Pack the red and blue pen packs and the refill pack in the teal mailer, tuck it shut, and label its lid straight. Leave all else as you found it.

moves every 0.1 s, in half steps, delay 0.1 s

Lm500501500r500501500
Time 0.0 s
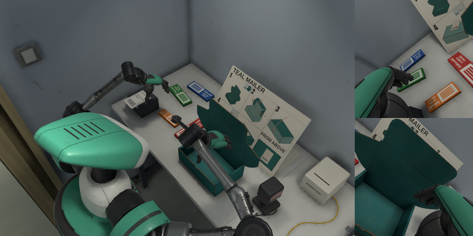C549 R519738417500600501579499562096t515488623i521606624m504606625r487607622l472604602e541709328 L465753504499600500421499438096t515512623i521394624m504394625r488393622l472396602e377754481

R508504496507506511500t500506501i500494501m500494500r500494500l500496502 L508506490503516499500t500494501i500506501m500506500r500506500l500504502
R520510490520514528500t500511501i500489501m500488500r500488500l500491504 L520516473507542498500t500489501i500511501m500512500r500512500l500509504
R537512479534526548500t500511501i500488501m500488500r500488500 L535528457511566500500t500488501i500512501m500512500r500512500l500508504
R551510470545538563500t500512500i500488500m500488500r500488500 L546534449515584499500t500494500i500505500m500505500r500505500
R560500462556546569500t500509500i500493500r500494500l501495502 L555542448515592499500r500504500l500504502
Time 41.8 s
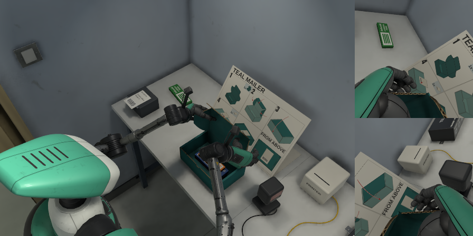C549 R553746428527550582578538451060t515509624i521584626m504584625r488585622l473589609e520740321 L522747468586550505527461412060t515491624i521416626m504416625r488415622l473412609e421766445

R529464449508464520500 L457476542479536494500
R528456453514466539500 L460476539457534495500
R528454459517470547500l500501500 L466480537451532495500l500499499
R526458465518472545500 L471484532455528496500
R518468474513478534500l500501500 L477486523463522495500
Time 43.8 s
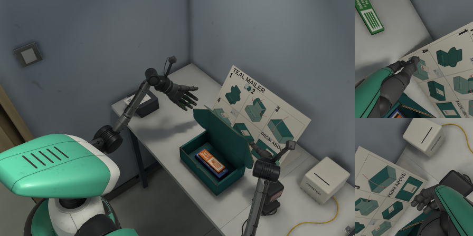C549 R561731413474534590566575491060t515509624i521584626m504584625r488585622l473587609e521737305 L510740479581534451491425434030t563402578i526362603m504353609r483361604l462382591e415762453

Ri500501500 Lt496499500i500496496
Rt516506501i501509499m500504501r500501500
Rt543531494i502527494m500519501r499511500l499503499 Li501498497l500500499
Rt554555478i504543484m500544495r498532496l496509497 Li501498498l500500499
Rt537571460i505545477m500559479r496549484l491524488
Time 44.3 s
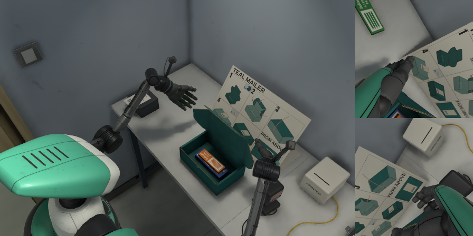C549 R561731413474534590566575491059t545525624i522602623m504597627r487591622l472588609e521737305 L510740479581534451491425434029t555396574i527357598m504347602r482355598l460378586e415762453

Rt502567455m500546477r496542481l489530480 Li500498498
Rt485544470i502513489r497527481 Li500499498
Rt488520485i501506494m501509492r499512488 Ll500500501
Rt492507496i500505495r499506494l499505494
R496502505t494503499l499503496e501496498 L503500497i500499498
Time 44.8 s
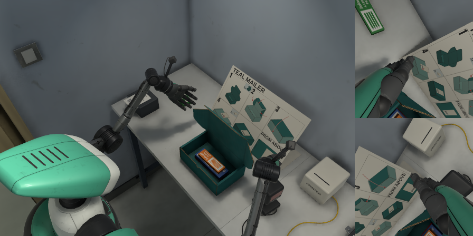C549 R561731413474534590566575491030t561601575i527641600m504653603r483643599l461620589e521737305 L510740479581534451491425434029t555396574i527357598m504347602r482355598l460377585e415762453

R484520528t495502500i500501498m500500499e500502511 L525502479i500499498
R470538553501500498500i500502498m500499500e499514525 L546504461501500498500i500498497
R468544561e497520531 L549504458i500498497
R474534550503500499500i500501498e499516527 L542504466503498499500
R482516532i500502498 L525500477
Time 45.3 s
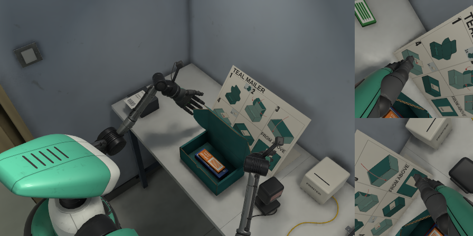C549 R557738422474534590566574491029t555604575i527643597m505653602r482645598l460623585e521739309 L517741473581533451491425434029t555396574i527359600m504347602r482355598l460377585e419762450

R486506514500500500500 L510500484
R483500505i500501498 L500498483e496502501
R477500500i500502498l500500501 L494500476l500502502
R468500501 L492500469l500502502
R462500505i500501498 L495500462l500501501
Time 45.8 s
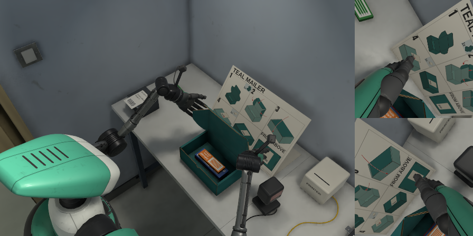C549 R551740427474534591567574492029t555604575i526643598m505653602r482645598l460624584e521740311 L520741467581534452491426433028t555396574i526359600m504347602r482355598l460378586e420763449

R460500511i501502498l500499501 L498500457l500499499
R459500515 L504502455l500499498
R460500522i500501498l500499501 L512500455l500499498e501502496
R463498527i500502498l500499501 L518500456l499500499e500494506
R463498533l500500499 L522498457e506492502
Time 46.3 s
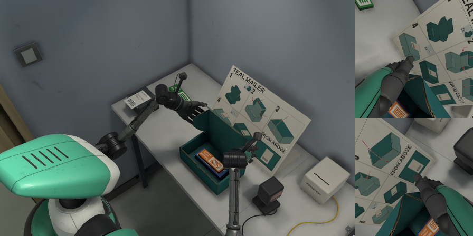C549 R542741429474534591567574492029t555604575i527643597m505653602r482645598l460622586e520741312 L520741457581534452491426433028t555396574i526359600m504347602r482355598l461376583e420766446

R464498534i500501498 L523498459l499501501e511492500
R477498522i500502498l500501498 L516498472l499501501e506492500
R488498510i500499500m500499502 Ll499501502
Ri500499501r500499501 Lt498499501m500502503r500503503l500502502
Ri500499501m499498503l500502496 Li499503503m500503503l500502502
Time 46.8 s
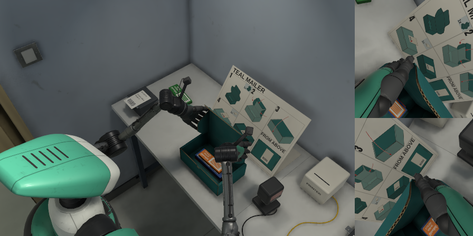C549 R537740435476535591567573490031t555605573i527645595m505656599r482646596l461621588e520741317 L524741450582535454493427432031t555396574i527356596m504344599r483353595l459376583e420764447

Rt501499502m499496504l500502496 Lt499500501i500501500m500502503l500503503
Rr500498501l500503494 Lt500500501i499503503m500502502r500503503l500502503
R484502503508496496500m499496505r500499501l499503495 L501502485498502493500t501501501i500501499m500503504r500503504
R474508497514496490500t502498502i500498501r500498502l499502497 L495508477505498485500i499504502m500506506
R464516489519496481500t501498502i500498501 L487516470513498477500t499500501m500507507r499503504
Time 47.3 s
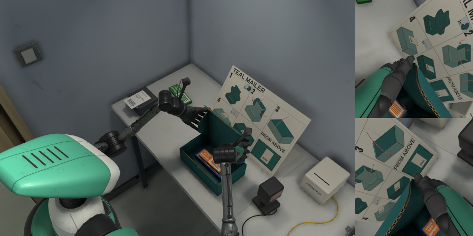C549 R536741434477533591569572491031t556605573i527645595m504656599r482646596l461622586e520741316 L523741450583534456492428431031t556396574i527356597m505345600r483354596l460378586e420764447

R459520485525498477500t500498503i500498501m499494507 L481522465517498470500t501501500i499502500m500507507l501500500
R455526484527496473500i500498500 L475528463520502467500i500500498m500508507r499503503l500499499
R453534483526494469500i500499499r501498503 L473534463523504466500t500500501i500498497m500504503r499502502l500498498
R454538479520490467500i500501497 L470540466527510473500m499507505
R456542476509484469500i499501497m499494507e484516445 L465542466528514482500i500500501m499505503r499503502e417532494
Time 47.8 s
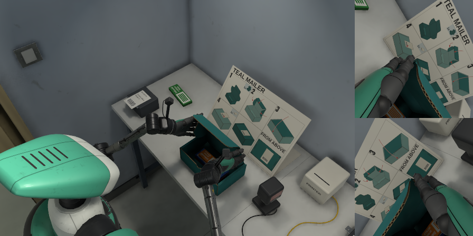C549 R528747428485521597585552502030t556604573i527644595m505655600r483645597l460621587e517749302 L516747443591522464479448417030t557396573i527358596m505346600r483355597l460377585e404778443

R458548470491478471500i499500501m499494507r500498502e493492449 L460546471529522502500t498500502i500500502m498502501
R460552462471470475500t499498504r499499501 L454552473529528525500t497500503i500501503m498500500r499502502
R465554456455466477500t498498505r499501499 L451554478531532539500m499501503
R470558453449464477500i500499502m499499500 L449556484533536544500t497501504i500499500m500499501r500499499
R475558457452464479500t498497506m500503496r500501499 L452558487531536543500t498503506i500499499r501498498
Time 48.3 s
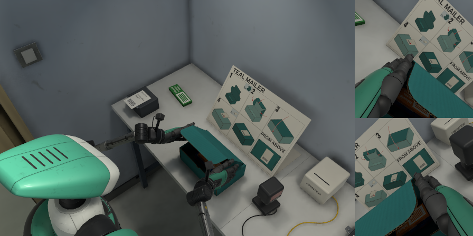C549 R520758418476540588594533511027t556605572i527644595m504649607r483644599l460621587e515746289 L504758438581540457469467411027t557394571i527358598m504348602r482358600l460377585e387779448

R478556460456466480500m501504495 L457558491531532539500t499503505
R481558463463470480500t502496506m501504496 L463556491526530533500t502504505
R486558469468474482500t505495506 L469556493524526528500t503504505
R488544479479480488500t506495505 L479542494519520519500t505504505
R492524493488488493500 L491522495t507505505
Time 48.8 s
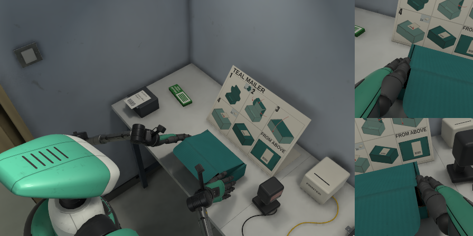C549 R516774405469573561595520524028t549606575i526644597m504653602r482645598l460622587e515742285 L491775437552573456455479413027t547394574i527357597m504347602r482356598l460377585e380772455

R494510500 Lt509505504
Rt509495503 Lt511505503
Rt511495502 Lt513506503
R510490495497494503500t512494502 L495490509499506504500t514506502e496484511
R534472482497492509500t512494502 L478472530495506507500t515506502
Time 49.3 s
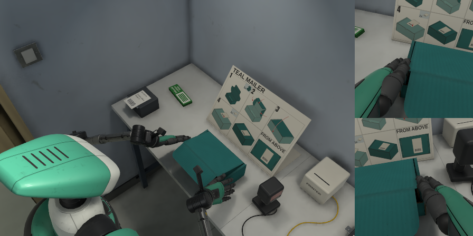C549 R516776404469575558595520526028t550605575i526644597m504653602r482645598l460622587e515742284 L490776437549575456454480414027t547394575i527357597m504347602r482356598l460377585e379771455

R563454491495476509500t512494501 L463444531500514513500t515506501
R584442513495450502500t503500498 L452420510510524519500t505501499
R590436539497430497500t497503497 L449404488519532524500t497497498
R582444555498424495500t494504498 L449400477524536528500t494496498
R557464572499424496500t495503499 L455400465527540531500e564414542
